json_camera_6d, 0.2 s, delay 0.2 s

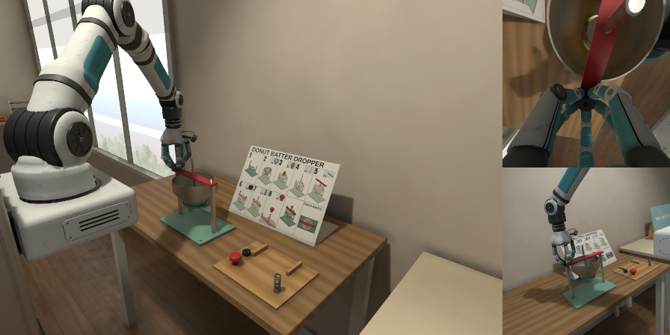R -294 -12 1224, 1 94 33, -100 4 -9, 22, tips 0 -18 147, 18 -6 146, 11 15 146, -11 16 147, -20 -6 146. Base. Camera 609, -1 -95 -32
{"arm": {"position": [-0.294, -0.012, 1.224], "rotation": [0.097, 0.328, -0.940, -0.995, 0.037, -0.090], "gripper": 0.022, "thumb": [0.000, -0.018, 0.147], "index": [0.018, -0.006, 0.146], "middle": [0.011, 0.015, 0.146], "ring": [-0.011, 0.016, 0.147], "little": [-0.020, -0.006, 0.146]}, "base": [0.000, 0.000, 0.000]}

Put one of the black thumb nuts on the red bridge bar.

{"arm": {"position": [-0.296, -0.012, 1.225], "rotation": [-0.682, 0.237, -0.692, -0.731, -0.223, 0.644], "gripper": 0.007, "thumb": [-0.001, 0.002, 0.135], "index": [-0.008, -0.001, 0.130], "middle": [-0.007, -0.003, 0.130], "ring": [0.006, -0.007, 0.128], "little": [0.007, 0.001, 0.129]}, "base": [0.000, 0.000, 0.000]}
